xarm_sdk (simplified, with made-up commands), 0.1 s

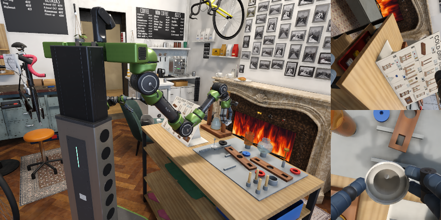R 540 -596 208, -9 -20 -98, -94 35 1, 50, tips 0 -33 145, 12 32 146, -12 35 147. L 610 196 183, 57 -72 -40, -10 -54 84, 126, tips 0 75 145, 12 -74 147, -12 -74 147. Base. Camera -728 -709 657, 87 39 -31, 42 -91 2
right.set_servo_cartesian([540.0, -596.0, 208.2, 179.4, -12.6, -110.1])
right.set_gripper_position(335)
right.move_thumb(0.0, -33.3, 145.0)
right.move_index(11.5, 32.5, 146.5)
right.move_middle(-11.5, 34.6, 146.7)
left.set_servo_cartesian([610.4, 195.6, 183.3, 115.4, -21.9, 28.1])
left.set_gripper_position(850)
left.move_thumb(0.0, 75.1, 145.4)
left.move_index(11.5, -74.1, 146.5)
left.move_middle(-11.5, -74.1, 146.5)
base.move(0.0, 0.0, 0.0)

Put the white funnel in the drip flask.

right.set_servo_cartesian([579.4, -557.2, 213.8, 173.5, -18.5, -108.3])
right.set_gripper_position(238)
right.move_thumb(0.0, -24.4, 143.4)
right.move_index(11.5, 25.3, 145.3)
right.move_middle(-11.5, 25.7, 144.8)
left.set_servo_cartesian([610.4, 195.5, 183.3, 115.2, -21.9, 28.1])
base.move(0.1, 0.1, 0.0)
